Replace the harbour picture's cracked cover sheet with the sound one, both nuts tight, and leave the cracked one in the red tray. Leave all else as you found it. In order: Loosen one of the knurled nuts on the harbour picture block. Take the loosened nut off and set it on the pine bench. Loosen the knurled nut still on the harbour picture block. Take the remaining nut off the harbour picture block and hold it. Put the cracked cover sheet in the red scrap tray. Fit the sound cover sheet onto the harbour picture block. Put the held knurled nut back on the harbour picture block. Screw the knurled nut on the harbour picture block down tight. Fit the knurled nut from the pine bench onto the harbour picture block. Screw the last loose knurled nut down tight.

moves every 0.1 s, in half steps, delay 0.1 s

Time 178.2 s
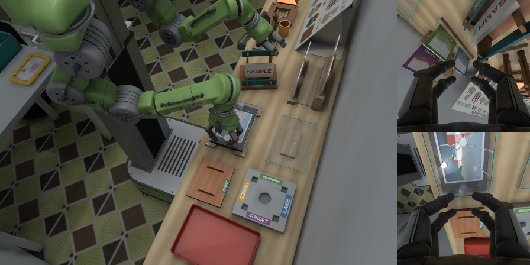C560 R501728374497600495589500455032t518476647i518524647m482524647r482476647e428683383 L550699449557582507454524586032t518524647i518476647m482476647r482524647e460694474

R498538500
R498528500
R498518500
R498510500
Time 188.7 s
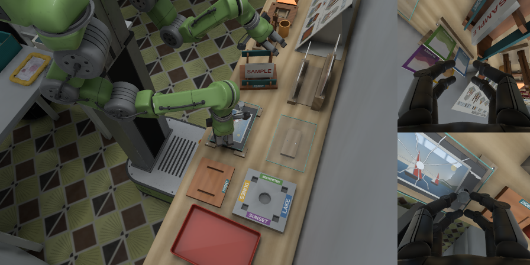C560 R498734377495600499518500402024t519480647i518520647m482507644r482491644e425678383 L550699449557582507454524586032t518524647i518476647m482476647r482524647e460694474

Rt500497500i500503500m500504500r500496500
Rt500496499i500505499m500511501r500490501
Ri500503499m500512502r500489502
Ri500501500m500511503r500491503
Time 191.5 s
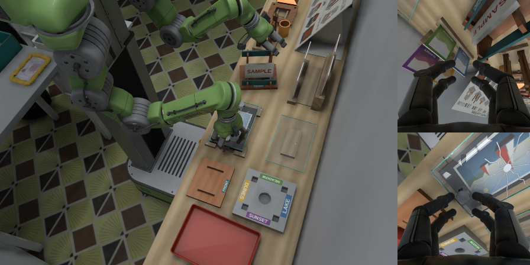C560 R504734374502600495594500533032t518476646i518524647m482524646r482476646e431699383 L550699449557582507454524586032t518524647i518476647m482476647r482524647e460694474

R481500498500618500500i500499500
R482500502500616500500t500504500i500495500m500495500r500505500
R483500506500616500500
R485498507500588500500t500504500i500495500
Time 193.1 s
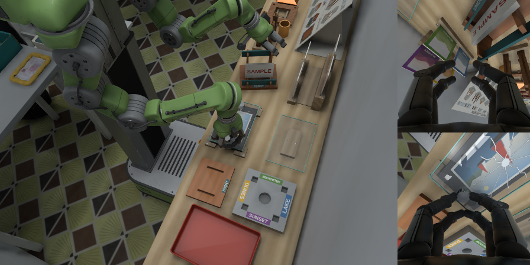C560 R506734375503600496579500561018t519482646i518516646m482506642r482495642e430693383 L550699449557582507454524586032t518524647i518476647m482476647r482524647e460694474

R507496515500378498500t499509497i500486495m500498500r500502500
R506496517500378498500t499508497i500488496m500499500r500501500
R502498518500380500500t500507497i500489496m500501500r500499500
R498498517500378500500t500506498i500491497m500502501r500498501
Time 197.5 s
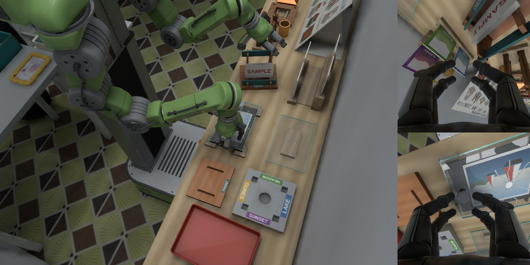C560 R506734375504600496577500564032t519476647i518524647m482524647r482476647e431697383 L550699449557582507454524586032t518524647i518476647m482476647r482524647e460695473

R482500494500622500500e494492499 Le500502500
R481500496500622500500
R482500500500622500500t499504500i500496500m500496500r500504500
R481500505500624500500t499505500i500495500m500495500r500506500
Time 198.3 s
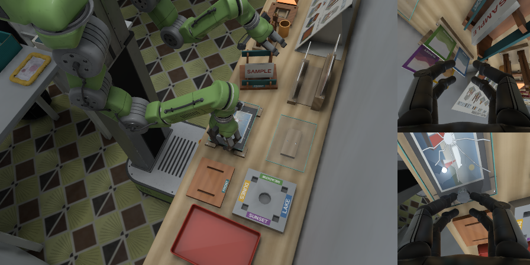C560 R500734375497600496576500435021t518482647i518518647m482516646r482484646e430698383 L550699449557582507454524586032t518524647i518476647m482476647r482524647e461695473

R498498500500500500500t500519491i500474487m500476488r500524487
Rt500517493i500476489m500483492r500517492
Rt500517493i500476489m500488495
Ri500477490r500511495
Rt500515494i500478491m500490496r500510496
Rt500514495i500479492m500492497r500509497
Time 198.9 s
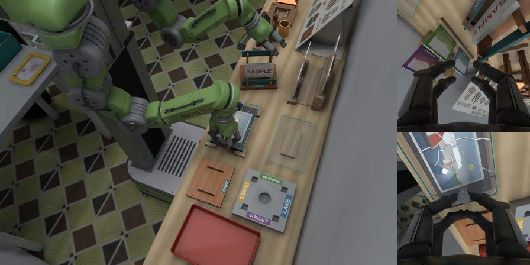C560 R500734375497600496576500435018t518483646i518517646m482506642r482494642e430697383 L550699449557582507454524586032t518524647i518476647m482476647r482524647e461695473

R498496500t500513495i500481493m500493497r500508497
Rt500512496i500483494m500495498r500506498
Rt500510497i500486495m500498499r500503499
Rt500508497i500489496m500501500r500499500
R498498500500498500500t500505498i500493497m500504501r500496501
R503498497500464500500t500503499i500495498m500506502r500494502e498486500 Le500502500
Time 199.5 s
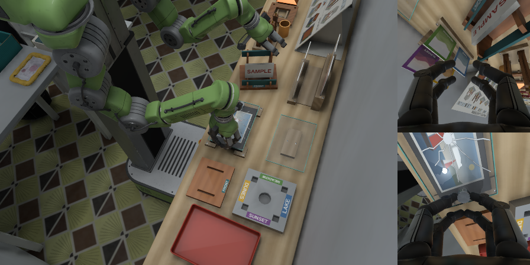C560 R500734375497600496576500435019t518483647i518518646m482508643r482493643e430697383 L550699449557582507454524586032t518524647i518476647m482476647r482524647e461695473

R509498494500418500500
R515496494502388500500t500505499i500492498m500501501r500499501
R516498498502378500500t500507497i500490497m500497499r500503499
R517498502500376498500
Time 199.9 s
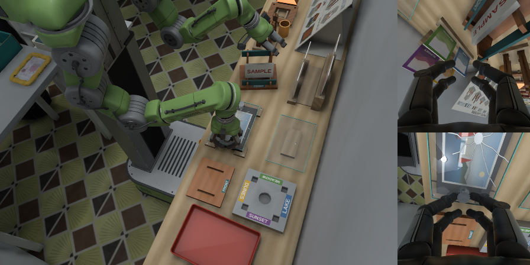C560 R503734374500600495600501501020t518483647i518518647m482511644r482490645e430694383 L550699449557582507454524586032t518524647i518476647m482476647r482524647e461695473

R515496505500378498500t500506497i500492497m500499499r500501499
R512496509500378500500t500505498m500501500r500499500
R511498512500378500500t500506498i500491497m500500501r500499500
R510498516500378500500t500508497i500488496m500497499r500503499
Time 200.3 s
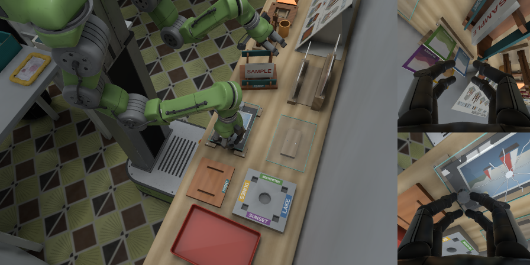C560 R506734375504600497561500579020t518483646i518518647m482510644r482490644e430692383 L550699449557582507454524586032t518524647i518476647m482476647r482524647e461695473

R506498517500378500500t500509497i500486495m500495498r500505498
R500498518500376500500i500487495
R496496519502376500500t500508497i500489496m500499500r500501500
R492496518502378500500t500507498i500490497m500501501r500499501
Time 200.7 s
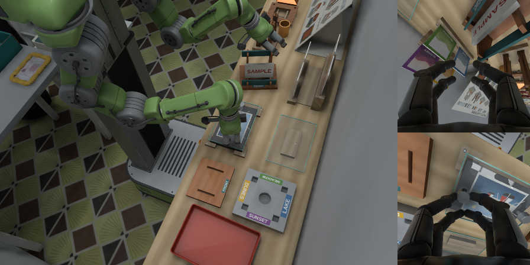C560 R507734379505600501477500597019t518483646i518517646m482507643r482493643e429690383 L550699449557582507454524586032t518524647i518476647m482476647r482524647e461695473

R490498517500378500500t500506498i500491497m500502501r500498501
R487498513500378498500i500492497m500502501r500498501
R484498510500378500500t500505498i500494498m500503501r500497501
R481498506500378500500t500504498i500495498m500504501r500496501
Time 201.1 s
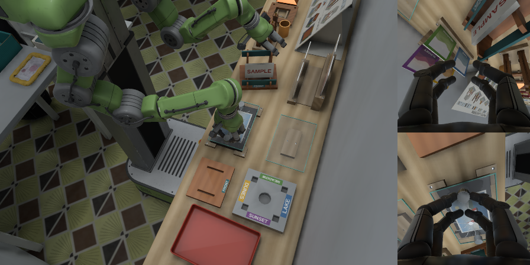C560 R505734382502600505410500543019t519483647i518518647m482510644r482491644e428686383 L550699449557582507454524586032t518524647i518476647m482476647r482524647e461695473

R481498505500378500500t500504499
R479498499500378500500i500493498m500501500r500499500
R480498494500376500500t500508497i500488496m500494498r500506498
R482500492500376500500t500510496i500486495m500492497r500508497
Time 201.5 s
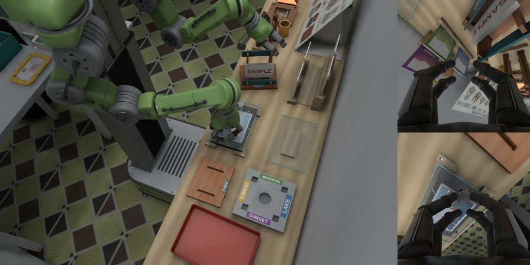C560 R501734382498600505410500457019t519482647i518518646m482511644r482490644e426681383 L550699449557582507454524586032t518524647i518476647m482476647r482524647e461695473

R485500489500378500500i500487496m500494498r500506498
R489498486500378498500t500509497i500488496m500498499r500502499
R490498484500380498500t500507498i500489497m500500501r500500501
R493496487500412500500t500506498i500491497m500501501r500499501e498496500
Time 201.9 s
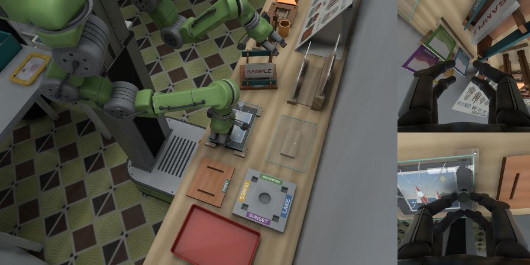C560 R499734379496600501476500403019t519483646i518518647m482507643r482493643e425677383 L550699449557582507454524586032t518524647i518476647m482476647r482524647e461695473

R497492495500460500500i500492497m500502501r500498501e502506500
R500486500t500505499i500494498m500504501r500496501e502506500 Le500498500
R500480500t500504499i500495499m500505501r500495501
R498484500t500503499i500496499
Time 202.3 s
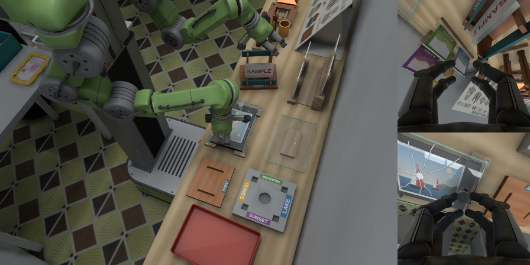C560 R499731378495600500494500400019t519483647i518518647m482511645r482490645e425677383 L550699449557582507454524586032t518524647i518476647m482476647r482524647e461695473

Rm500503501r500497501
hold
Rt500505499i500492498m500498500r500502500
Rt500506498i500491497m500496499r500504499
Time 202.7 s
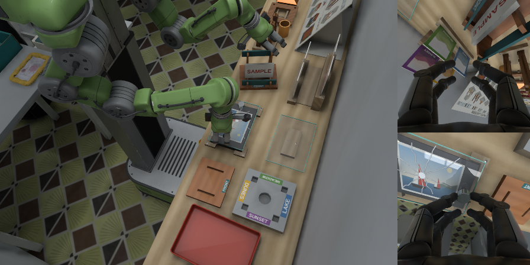C560 R498730378495600500494500400020t519483647i518518647m482513645r482487645e425677383 L550699449557582507454524586032t518524647i518476647m482476647r482524647e461695473

hold
Rt500505499i500494498m500500499r500500499
R498500500t500503499i500495499m500503501r500498501
Ri500496499m500504501r500496501
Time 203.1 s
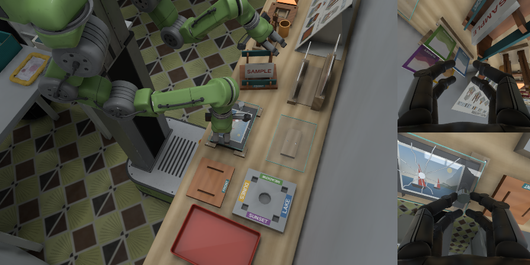C560 R498731378495600500494500400019t519483647i518518647m482511644r482490644e425677383 L550699449557582507454524586032t518524647i518476647m482476647r482524647e461695473

Rt500502499i500497499
Rm500503501r500497501
Rm500501501
R504498499t500504499i500494498m500498500r500502500
R518494496500506498500t500505498i500493497m500497499r500503499
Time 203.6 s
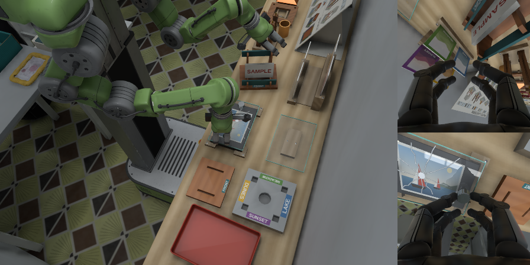C560 R498731378495600500494500400020t519482647i518518647m482515646r482486646e425677383 L550699449557582507454524586032t518524647i518476647m482476647r482524647e461695473

R537490489499512496500i500493498
R567490480499522494500t500504499i500495499m500499500r500501500
R592490473501530496500
R606496469502534500500
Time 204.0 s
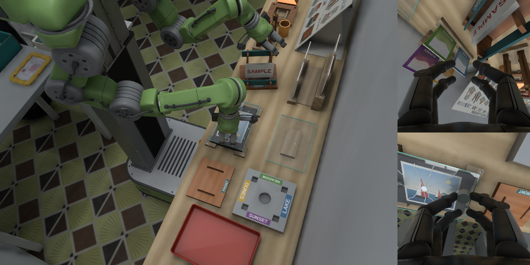C560 R509729375498600500482500402020t519483647i518518647m482512645r482489645e438677382 L549699449557582507454524586032t518524647i518476647m482476647r482524647e461695473

R602504472500532502500t500503499m500501500r500499500
R579520478500524502500i501496498m500502500r500498500
R550534484500516500500t500502499
R523544493500508498500i501497499m500502501r500498501
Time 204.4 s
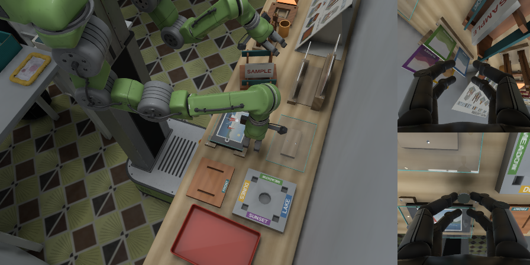C560 R528732370495600502463500407020t519483647i518518647m482513645r482487645e456676379 L550699449557582507454524586032t518524647i518476647m482476647r482524647e461695473

R506546499500504498500i501496499
R496540501t500505498i501493498m500497499r500503499
R496528501t500504499i500495499m500497499r500503499
R498516500t500501500i500499500m500499500r500501500
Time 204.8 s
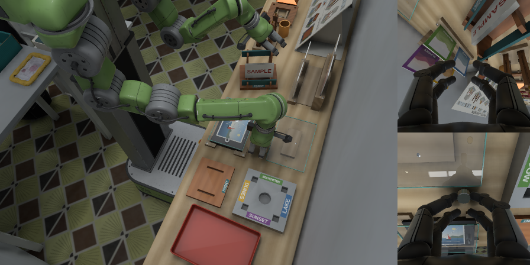C560 R530741369495600502460500408020t519483647i518518647m482513646r482488646e457679378 L550699449557582507454524586032t518524647i518476647m482476647r482524647e461695473

Rt500499500i500501500m500503500r500497500
R498502500t500498500i500502500m500504501r500496501
Rt500497500i500502500m500504501r500496501
Rt500497500i500503500m500504500r500496500
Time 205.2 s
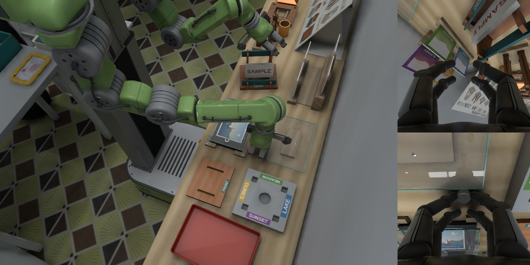C560 R530743369495600502460500408023t519481647i518520647m482515646r482485646e457680378 L550699449557582507454524586032t518524647i518476647m482476647r482524647e461695473

Rt500495500i500506500m500507500r500492500
Ri500506499
Ri500506499m500505500
R498498499i500501500r500497501
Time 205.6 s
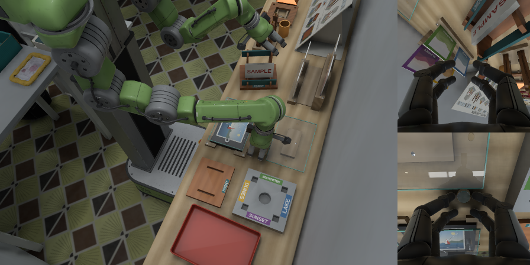C560 R530743369495600502460500408034t519476647i518525647m482522646r482478646e457680378 L550699449557582507454524586032t518524647i518476647m482476647r482524647e461695473

R498492499i500498500 L495500497504506501500
R498486500r500499500 L492500494509516504500
R498472500t500501500m500501501 L485500487521534510500
R498456500 L477502481532552515500
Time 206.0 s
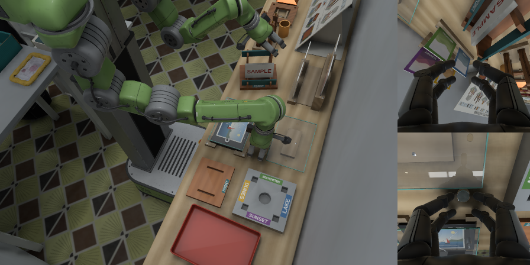C560 R530741369495600502460500408033t519475647i518525646m482523646r482476647e456679378 L549699448556583507461519590032t518524647i518476647m482476647r482524647e461695473

R498434500 L471502472541570519500
R498416499500502500500 L468504466545582525500
R492404494497510497500 L465504463545592527500
R487400487492522494500 L463504463543594525500
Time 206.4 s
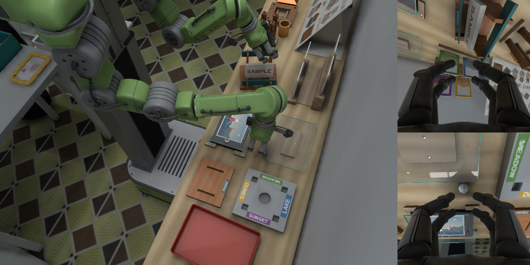C560 R530726369497600502459500409032t519476647i518524646m482524647r482476646e456673378 L543700442546589506512487598032t518524647i518476647m482476647r482524647e464692471

R476408477489542488500 L463504463540596524500
R468422466487558480500 L463504463536598524500
R461442456488570474500 L463504463532600523500
R456458453488578468500 L463504463530600522500
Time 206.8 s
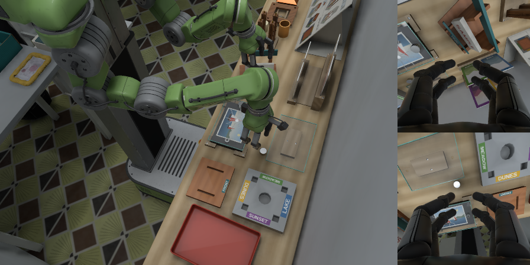C560 R525708363508599493432501427032t519476647i518524646m482524647r482476646e446672379 L535702434533594504576471559032t518524647i518476647m482476647r482524647e465687470

R456472451493582463500 L463506465526600523500
R455480449497582460500 L463506465522602524500
R455486449501580459500 L463506465518604523500
R456486451504578456500 L465508463513604522500
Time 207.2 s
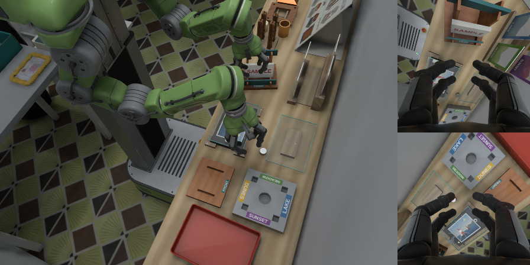C560 R517702352528594479406523476032t519476647i518524646m482524647r482476646e432682381 L527703426519598503597482486032t518524647i518476647m482476647r482524647e465678469

R459488456506568455500 L465516463509604521500
R465488463507558459500 L465526465506606519500
R473492473505542470500 L466540467502602518500
R483494481504526481500 L466552469500594516500e503514495
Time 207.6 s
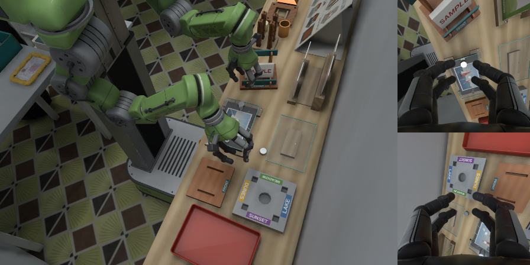C560 R509699343543584467417551521032t519476647i518524646m482524647r482476646e421690383 L519708419505600501561498421032t518524647i518476647m482476647r482524647e466676467

R492498492502514491500 L474560475497576513500e500516498
L481560482496556509500
R498498500 L490550490497532505500
L495536497499514502500
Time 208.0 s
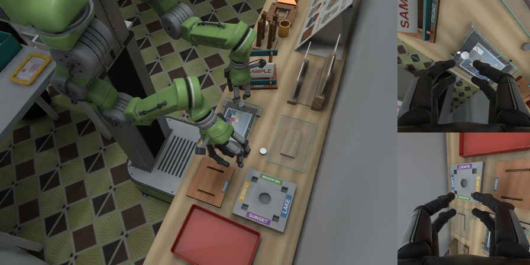C560 R508699341545582465422555529032t519476647i518524646m482524647r482476646e420691384 L514720413496600500516501401032t518524647i518476647m482476647r482524647e466681467

L498518500498504500500
L499506502
hold
hold
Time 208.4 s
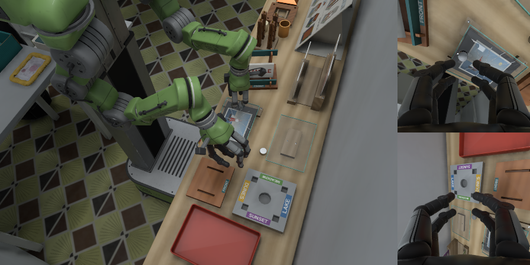C560 R508699341545582465422555529032t519476647i518524646m482524647r482476646e420691384 L514724413495600499512500401032t518524647i518476647m482476647r482524647e466683467

L498498500
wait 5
L497498503
hold
hold
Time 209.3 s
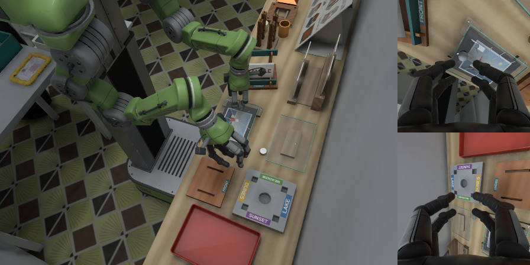C560 R508699341545582465422555529032t519476647i518524646m482524647r482476646e420691384 L514724413495600499513500401032t518524647i518476647m482476647r482524647e466683467

hold
L498508500500492500500
L498520500500484500500
L498532500500478500500
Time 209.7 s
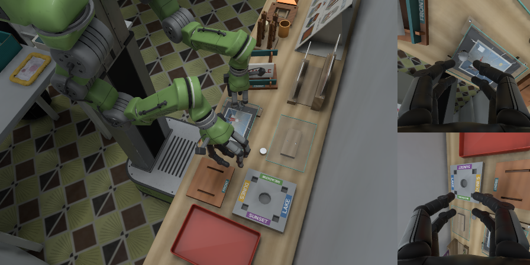C560 R508699341545582465422555529032t519476647i518524646m482524647r482476646e420691384 L514726413495600499518500402032t518524647i518476647m482476647r482524647e465683467

L498538500500474500500
L498538500500480500500
L498530500500488500500
L499520502
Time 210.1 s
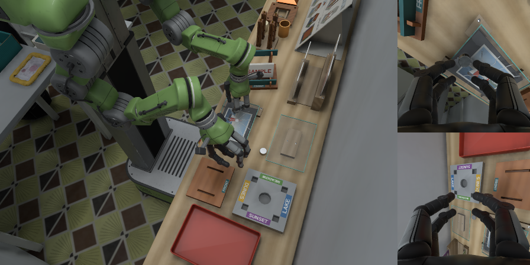C560 R508699341545582465422555529032t519476647i518524646m482524647r482476646e420691384 L514733413495600499532500405032t518524647i518476647m482476647r482524647e465687468

L499512502
hold
hold
hold
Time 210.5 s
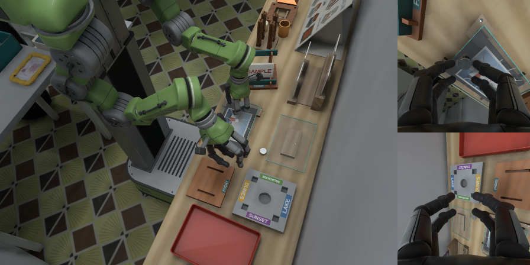C560 R508699341545582465422555529032t519476647i518524646m482524647r482476646e420691384 L514735413495600499532500405032t518524647i518476646m482476647r482524647e465687468

L498500500t500497500i500502500m500503500r500497500
L498498500t500495500i500505500m500505500r500495500
Lt500495500
L499496502t500498500i500505500m500505500r500495500
Lt500495498i500506498m500506498r500494498
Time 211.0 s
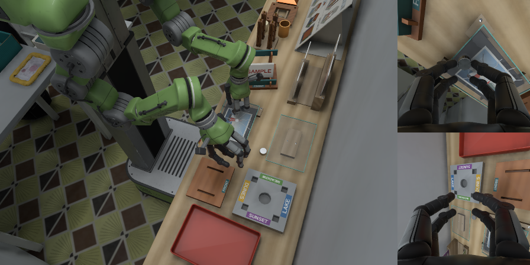C560 R508699341545582465422555529032t519476647i518524646m482524647r482476646e420691384 L514734413495600499532500405024t518520647i518481646m482481647r482519647e465687468

Lt500484494i500520492m500520492r500480492
Lt500478490i500527486m500527486r500473486
L498498500500492498500t500477490i500527486m500522488r500478488
L501498496500450498500m500515492r500485492
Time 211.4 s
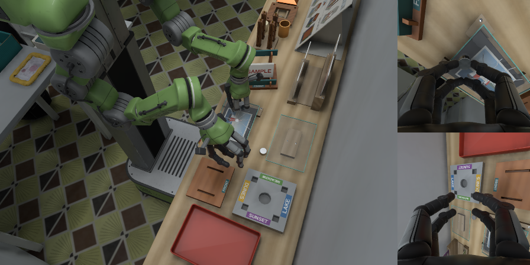C560 R508699341545582465422555529032t519476647i518524646m482524647r482476646e420691384 L514734413495600499534500406019t518519646i518484645m482495641r482505641e465687468

L506498490500406500500t500480491i500524488m500513493r500487493
L510498490500382500500t500481491i500523489m500512494r500488494
L512498491500378500500t500482492i500522490m500511495r500489495
L513498495500378498500i500521491m500510495
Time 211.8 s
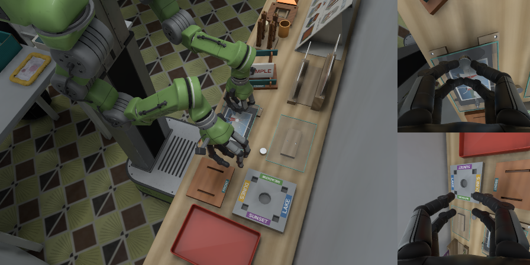C560 R508699341545582465422555529032t519476647i518524646m482524647r482476646e420691384 L516734410497600496589501455019t518519646i518484645m482495641r482506641e465684468

L516498498500376498500r500490495
L515498503500376500500
L514498509500376500500i500520491m500510495
L513498511500378500500
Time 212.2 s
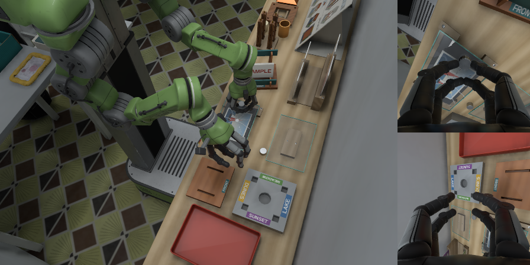C560 R508699341545582465422555529032t519476647i518524646m482524647r482476646e420691384 L520734410502600495591500541019t518519646i518484645m482494641r482506641e465681468

L512498516500376500500
R497498503500500498500 L508498519500376500500t501483493m500509496r500491496
L503498520500376500500
L499498521502378500500e497488503
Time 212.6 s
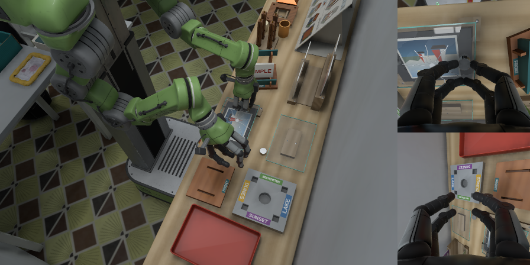C560 R508699341545582464422556529032t519476647i518524646m482524647r482476646e419691384 L522734413505600498525501597019t518518646i518483645m482494642r482506642e465677469

Re498492500 L495498522502378500500e497500503
L490500521500376500500e497504503
L488500519500376500500t500486494i499520492e497500503
L483500516500378502500i499520492m500508496r500492496e497502503
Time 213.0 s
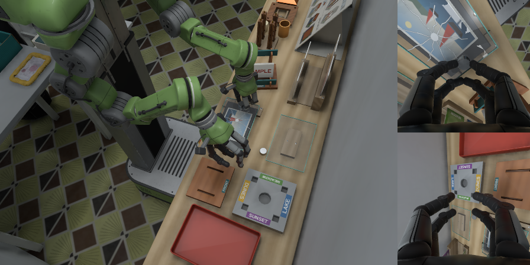C560 R508699341545582465422556529032t519476647i518524646m482524647r482476646e419690384 L522734417505600503441501580019t518517646i518482646m482494642r482506642e464677469

L480500513500378502500t500488495i499520492m500507497r500493497e497498503
L479500509500378500500i499520492e497498503
L479500507500378500500i499519492m500506497r500494497e497500503
L478500503500378502500t501489495i499519492e499502502
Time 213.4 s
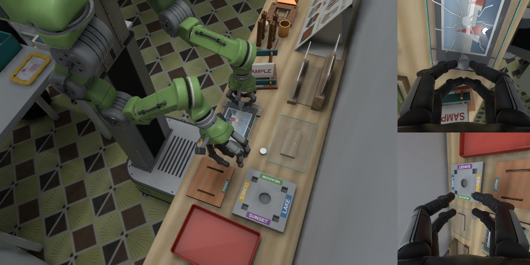C560 R508699341545582464422556529032t519476647i518524646m482524647r482476646e419690384 L518734419501600505400501505019t518517646i518482646m482494642r482506642e463677470

L479500497500378502500e500500500
L480500494500378502500i499520492e500500500
L484500491500384500500t500491497i499515495m500505498r500495498e498498500
L488500493500424500500t500497499i500505498m500502499r500498499
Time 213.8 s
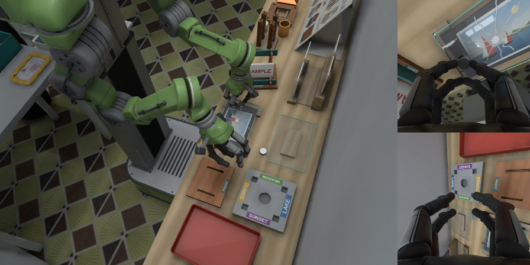C560 R508699341545582464422556529032t519476647i518524646m482524647r482476646e419690384 L515734418496600504432500426019t519517646i518482645m482494642r482506642e463677470

L493500497500468500500t499500500i500499500m500499500r500501500
Lt500501500i500498500m500499500r500501500
Lt500501500i500498500m500498500r500502500
Lt500502500i500498500m500498500r500502500
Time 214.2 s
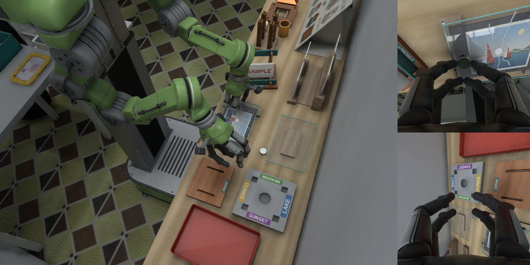C560 R508699341545582464422556529032t519476647i518524646m482524647r482476646e419690384 L514734417496600503443500418024t519519646i518479646m482492642r482508642e463676470

Lt500504499i500496500m500496500r500504500
Li500498500
Lt500502500m500491502r500509502
L500498502500522500500t500501501i500500501m500490504r500510504
L506498507500568500500i500499501m500490504r500510504
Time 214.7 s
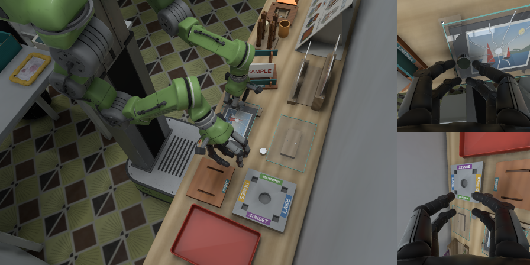C560 R508699341545582464422556529032t519476647i518524646m482524647r482476646e419690384 L514734417496600503442500419030t519523646i518477646m482486643r482515643e463676470

L513498511500606500500m500493502
L515500511500620500500r500504501
L516500507500622500500
Re500498500 L517500502500622500500t500501500e505530495
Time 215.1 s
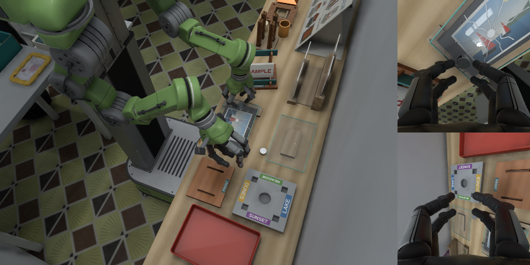C560 R508699341545582464422556529032t519476647i518524646m482524647r482476646e419690384 L517734419499600505402500480031t519523646i518476647m482477646r482523647e463680470

L518498498500622500500
L515498494500622500500
L512498489500624500500
L509500488500624500500
